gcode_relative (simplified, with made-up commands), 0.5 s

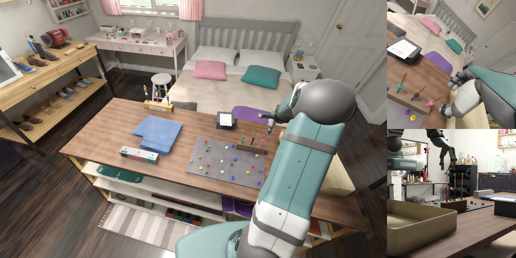R 556 -319 1042, 0 0 -100, 84 -54 0, 47, tips 15 16 124, 24 78 125, 6 78 125. Base. Head -8 47. Camera -7 162 1677, 69 -10 -72, -14 -99 0

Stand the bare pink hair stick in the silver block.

G91 G1 X4.1 Y0.0 Z-66.5 A0.0 B-0.3 C0.4 S30.9
M100 (thumb) -0.3 6.8 -0.2
M100 (index) 0.0 -8.8 0.0
M100 (middle) 0.0 -9.1 -0.2
